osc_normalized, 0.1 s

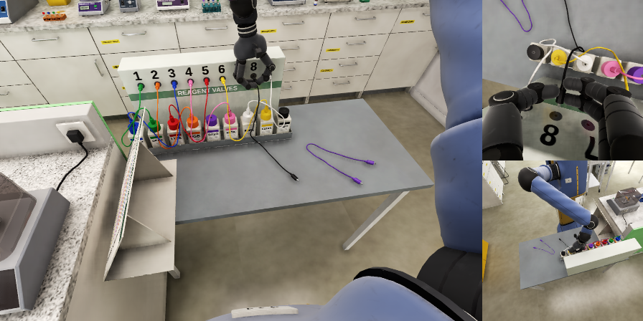R 858 -268 1031, -9 -17 -98, -4 99 -16, 5, tips 0 -17 159, 15 10 160, -15 12 161. Base. Camera 133 -25 1507, 62 -16 -77, -25 -97 0

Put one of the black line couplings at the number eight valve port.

[0.010, -0.002, 0.007, 0.000, 0.000, 0.000, 1.00, 0.000, 0.008, -0.007, 0.000, 0.000, 0.000, 0.000, 0.000, 0.000, 0.000, 0.000, 0.000]
